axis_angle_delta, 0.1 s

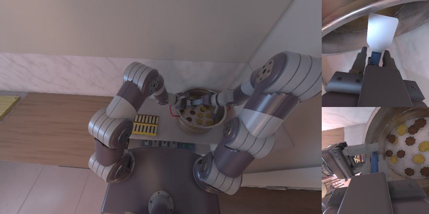R 435 -176 1045, 36 55 -76, 26 -84 -48, 18. L 447 -161 1023, 26 -84 -48, 89 0 46, 42. Base. Camera 13 4 1616, 55 5 -84, 9 -100 0

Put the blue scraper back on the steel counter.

right position: 0.0 0.0 0.0; gripper: 0.0
left position: 0.0 0.0 0.0; gripper: 0.2
base: 0.0 0.0 0.0
